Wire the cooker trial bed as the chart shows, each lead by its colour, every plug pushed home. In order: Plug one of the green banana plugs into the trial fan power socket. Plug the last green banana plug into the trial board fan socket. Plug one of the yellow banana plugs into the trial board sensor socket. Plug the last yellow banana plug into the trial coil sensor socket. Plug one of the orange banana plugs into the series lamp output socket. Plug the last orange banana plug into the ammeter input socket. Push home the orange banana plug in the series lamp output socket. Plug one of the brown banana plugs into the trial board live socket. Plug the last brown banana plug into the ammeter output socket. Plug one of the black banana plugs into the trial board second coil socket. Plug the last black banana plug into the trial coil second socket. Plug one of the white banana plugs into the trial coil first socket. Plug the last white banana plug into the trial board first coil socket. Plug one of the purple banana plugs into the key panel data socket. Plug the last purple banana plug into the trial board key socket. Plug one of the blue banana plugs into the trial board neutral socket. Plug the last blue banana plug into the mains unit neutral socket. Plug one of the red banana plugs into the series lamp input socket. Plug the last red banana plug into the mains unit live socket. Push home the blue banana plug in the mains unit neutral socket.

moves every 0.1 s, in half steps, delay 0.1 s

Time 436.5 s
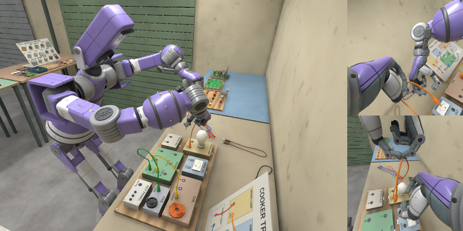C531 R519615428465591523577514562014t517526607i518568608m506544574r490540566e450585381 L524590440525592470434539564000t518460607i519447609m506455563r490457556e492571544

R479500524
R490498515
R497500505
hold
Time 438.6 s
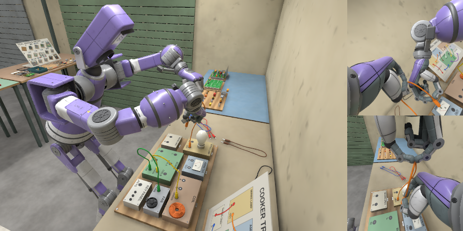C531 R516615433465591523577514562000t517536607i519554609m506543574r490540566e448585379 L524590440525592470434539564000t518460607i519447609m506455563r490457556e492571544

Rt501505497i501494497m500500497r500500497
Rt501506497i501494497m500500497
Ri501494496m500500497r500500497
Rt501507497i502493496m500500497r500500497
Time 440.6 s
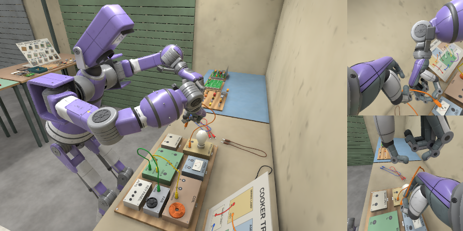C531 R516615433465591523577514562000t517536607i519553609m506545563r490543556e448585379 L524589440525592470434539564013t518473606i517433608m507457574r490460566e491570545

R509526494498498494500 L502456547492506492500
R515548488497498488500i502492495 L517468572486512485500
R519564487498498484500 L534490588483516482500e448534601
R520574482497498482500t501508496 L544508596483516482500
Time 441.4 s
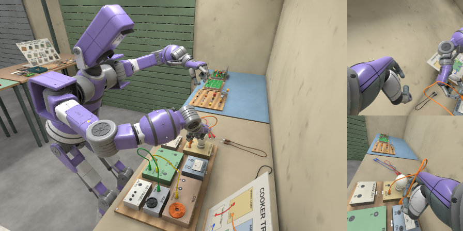C531 R522637428480596519577503564000t517536607i522552609m506545563r490543556e445597376 L535584468536579450452561563013t518473606i517433608m507457574r490460566e475580572

R503554497 L533522545494506493500
R502550499 L525516531
R500544500 L512510515
R500532500 L503504503
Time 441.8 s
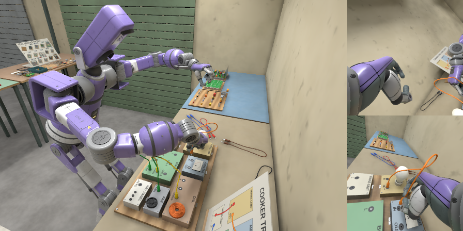C531 R523650427485597519577500564000t517536607i522552609m506545563r490543556e444603377 L543589478537575445458566562013t518473606i517433608m507457574r490460566e471584576

R500518500
R500504500
hold
L500500500
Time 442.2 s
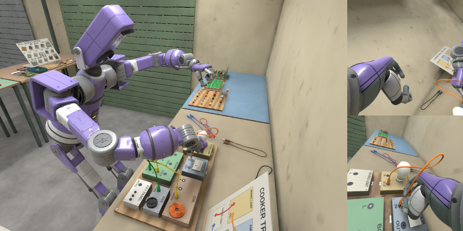C531 R523654427485597519577500564000t517536607i522552609m506545563r490543556e444606377 L543589478537575446458566562013t518473606i517433608m507457574r490460566e471584577

hold
hold
R500500500497500497500
R500500500496500493500
R500500500496500491500
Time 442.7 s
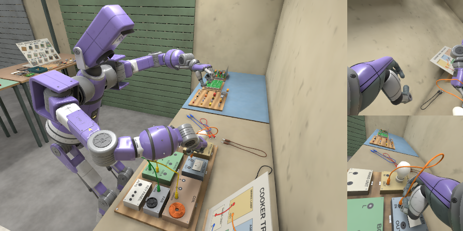C531 R523654427487598517577499564000t517536607i522552609m506545563r490543556e443606377 L543590478537575446458566562013t518473606i517433608m507457574r490460566e471584576

R499502498496500493500
R500502500496500493500
R500502500496500493500
hold
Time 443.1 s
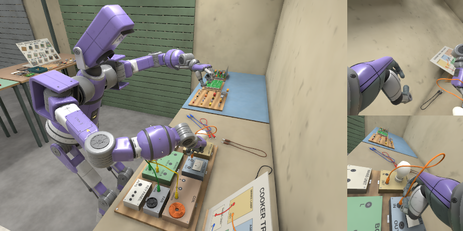C531 R523654427492599515577497564000t517536607i522552609m506545563r490543556e442606375 L543590478537575446458566562013t518473606i517433608m507457574r490460566e471584576

R500502500499500498500
R500506500
R500508500
R500506500
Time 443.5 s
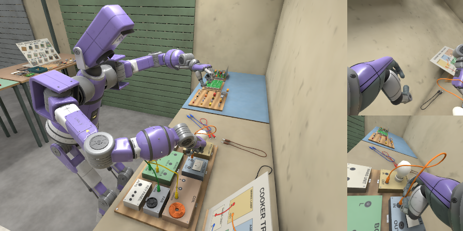C531 R524655427494599514577496564000t517536607i522552609m506545563r490543556e441606375 L543590478537575446458566562013t518473606i517433608m507457574r490460566e471584576

R500506500
hold
hold
hold
R500508500
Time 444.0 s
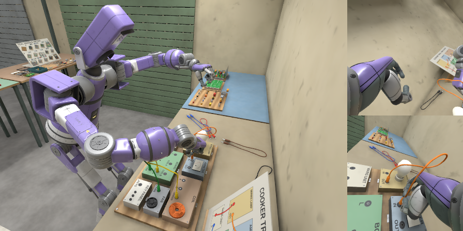C531 R524656427494599514577496564000t517536607i522552609m506545563r490543556e441607375 L543589478537575446458566562013t518473606i517433608m507457574r490460566e471584576

R500516500e501500502
R498522499t501509496
R498526499t502510495i499491494
R496526499i499490494
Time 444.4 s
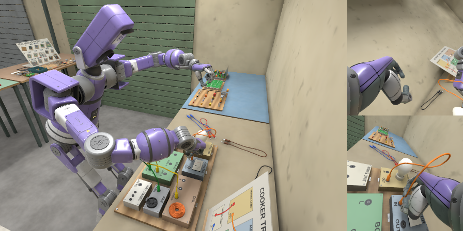C531 R524658427494599514577495564000t517537606i521553608m506545563r490543556e441607375 L543589478537575446458566563013t518473606i517433608m507457574r490460566e471584577

R493532498t502511495i500489493
R493536498
R493540498
hold
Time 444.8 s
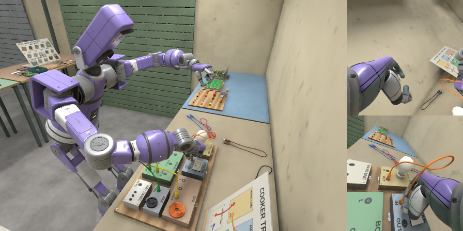C531 R524660427495599515577494564000t517536605i519554607m506545563r490543556e441608375 L543589478537575446458566562013t518473606i517433608m507457574r490460566e471584577

hold
R492534500
R492532500
R494520500
R498508501
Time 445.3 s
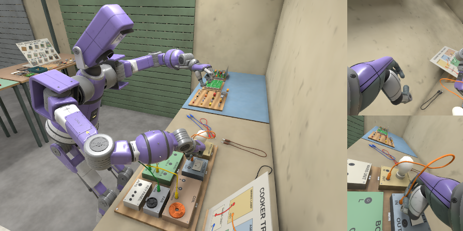C531 R523660427495599515577494564000t517537605i519554607m506545563r490543556e441609375 L543589478537575446458566562013t518473606i517433608m507457574r490460566e471584577

R498500501
R500494500
R501494502
R501494502
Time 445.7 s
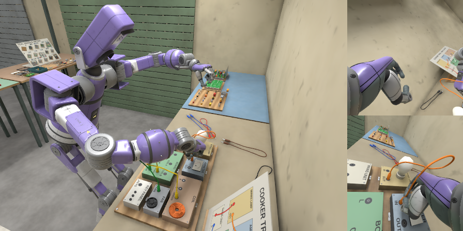C531 R523659427494599514577496564000t517537607i519553609m506545563r490543556e441608375 L543590478537575446458566562013t518473606i517433608m507457574r490460566e471584577

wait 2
Ri502488492
hold
R501494502
hold
R498494501
hold
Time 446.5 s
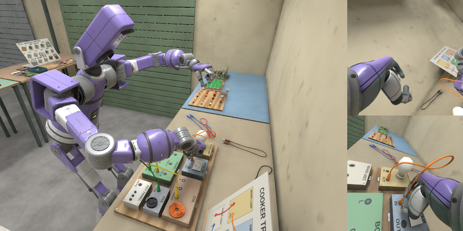C531 R524659427494599514577496564000t517537607i519552609m506545563r490543556e441608375 L543590478537575446458566562013t518473606i517433608m507457574r490460566e471584577

hold
R500502500
R500506500t502506496i501495495m500500502r500499502
Rt501497499i499506498m500499507r500499505
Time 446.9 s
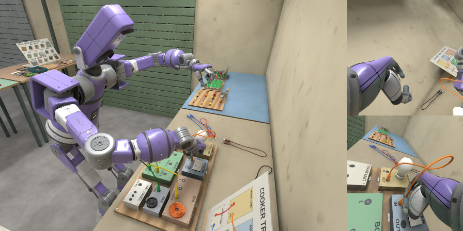C531 R524659427494599514577496564000t517537607i520552609m506545563r490543556e441608375 L543589478537575446458566562013t518473606i517433608m507457574r490460566e471584577

R499502498t501491500i499514499m500499509r500497509
R508488490t501489502i498515500m500500506
R514476476t500491502m500500505r500499505
R507474465t500497500i499503500r500500502
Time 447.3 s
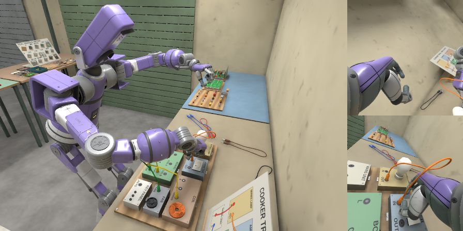C531 R525657425494599514577496564012t518528607i518566608m506544572r490540565e441607376 L543590478537575446458566562013t518473606i517433608m507457574r490460566e471584577

R495474456
R479470444e474480465
R468470440500504500500
R461472454502516501500
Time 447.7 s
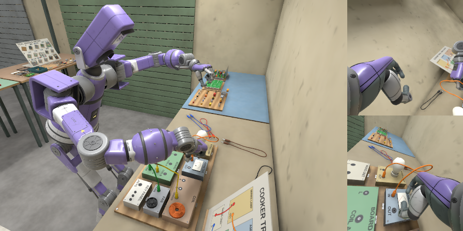C531 R522651415494599514577496564014t518527607i517567608m506543574r490540566e438604371 L543590478537575446458566562013t518473606i517433608m507457574r490460566e471584577

R458474474507526502500
R459478492507532502500
R462484504507534502500
R464488512509536502500
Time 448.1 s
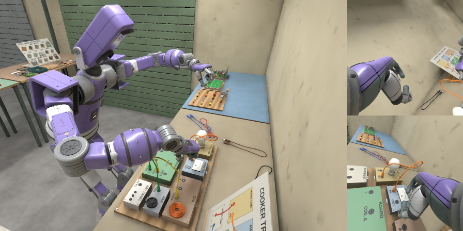C531 R513646410497598519588494547014t518527607i517567608m506543574r490540566e427601362 L543589478537575446458566562013t518473606i517433608m507457574r490460566e471584577

R467492515509536504500
R471496522509538504500
R477502529507538504500
R481508536507536504500
